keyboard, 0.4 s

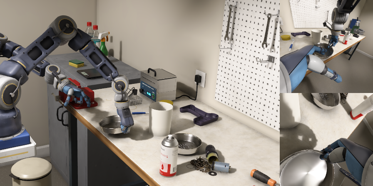R -35 782 1678, -20 87 44, 49 48 -73, 0, tips 12 33 104, 21 41 105, 5 43 105, -8 34 50. L -252 701 1749, 16 53 -83, -98 0 -18, 81, tips 13 11 103, 20 -89 104, 5 -90 105, -8 -34 55. Camera 836, 1 34 94, 100 -4 0

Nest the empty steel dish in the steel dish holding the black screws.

R> r38 i2 j2 thumb 3 9 -10 index -1 -3 -2 middle -1 -6 -4 ring 0 1 -2
